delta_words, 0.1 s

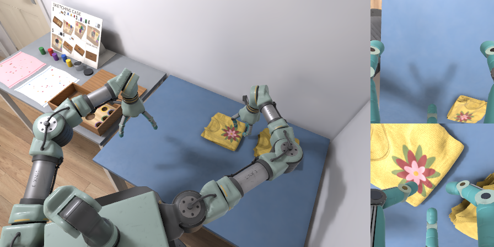R 291 927 685, -8 100 5, 92 9 -37, 47, tips 0 -32 146, 27 16 146, -27 15 146. L -195 816 623, 0 100 0, -29 0 96, 142, tips 0 82 146, 71 -41 146, -71 -41 146. Base. Camera 1016, 1 79 61, 100 -1 0

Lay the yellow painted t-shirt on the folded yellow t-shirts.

R down 3 near 1 tipaway 0 open 3t500499500i502501500m498501500 L right 0 tipaway 0t500500500i500500500m500500500 B500500500
